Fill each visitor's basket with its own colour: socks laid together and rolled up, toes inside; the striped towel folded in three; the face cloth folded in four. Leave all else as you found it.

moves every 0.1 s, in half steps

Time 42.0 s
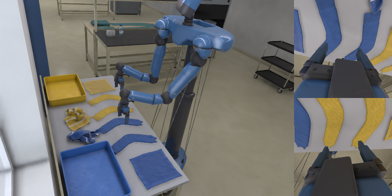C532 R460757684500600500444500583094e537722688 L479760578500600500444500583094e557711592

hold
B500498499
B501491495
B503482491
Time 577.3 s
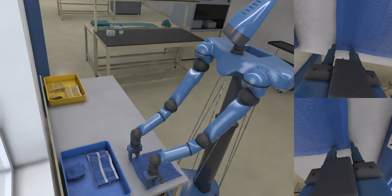C532 R504799518500600500411500454046e562711565 L533799465500600500589500546046e606717489

R500502500
R500512500 L500512500
R500522500 L500522500
R500518500 L500520500
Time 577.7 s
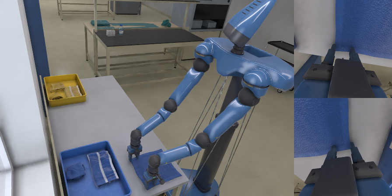C532 R505801518500600500411500454046e561709564 L533801465500600500589500546046e605716489

R500510500 L500512500
R500504500
hold
hold
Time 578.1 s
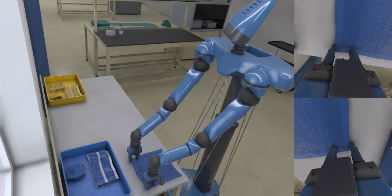C532 R505802518500600500411500454046e560708563 L533802465500600500589500546046e604716489

R500504500500500500490 L500504500500500500491
R500504502500500500490 L502504500
R502502502500500500490
hold
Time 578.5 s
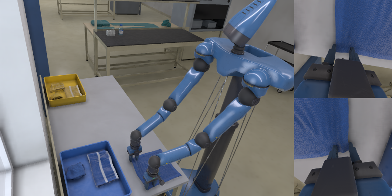C532 R505802518500600500411500454036e560708563 L533802465499600500589500546037e604716489

hold
hold
R500504500500500500494 L502504500500500500493
R502504502 L504504502
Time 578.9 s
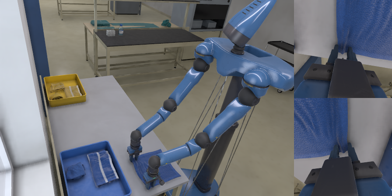C532 R505802518500600500411500454031e560708563 L533802465499600500589500546031e605716489

R506502502500500500492 L506504502500500500492
R508504505 L508504505
R508504505500500500492 L508504505500500498492
R508502505 L510504505
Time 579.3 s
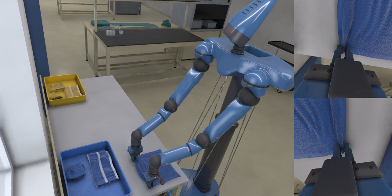C532 R506802518499600500411499454015e562711565 L534802466500600500589500546015e606717490

R508504505500500500494 L508504503500500500494
R508504505 L508504503
R508502505502500498495 L510504505500500500495
R510504505 L510504505
